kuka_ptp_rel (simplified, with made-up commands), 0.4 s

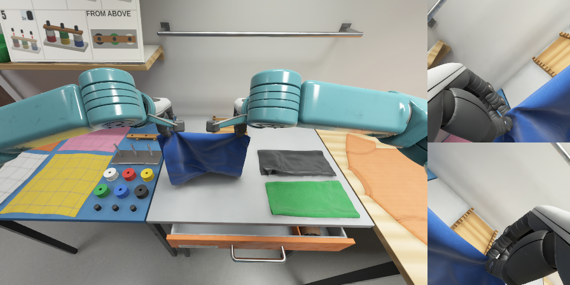R joints 98 28 -79 121 45 -99 85, 517 -69 994, 16 -1 -99, 99 -1 16, 0, tips 16 43 122, 21 55 125, 5 53 124. L joints 90 39 -70 126 44 -98 76, 518 126 994, 16 0 -99, -99 1 -16, 0, tips 16 -42 122, 21 -57 125, 4 -57 124. Torso joints 235. Base. Head 0 45. Camera 179 0 1292, 71 0 -71, 0 -100 0

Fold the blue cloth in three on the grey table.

R: PTP_REL {A1 1.63, A2 -0.41, A3 0.66, A4 -4.26, A5 -2.22, A6 2.52, A7 -3.51}
R: GRIP(0.1)
L: PTP_REL {A1 1.60, A2 -1.06, A3 0.62, A4 -4.33, A5 -2.45, A6 2.51, A7 -3.07}
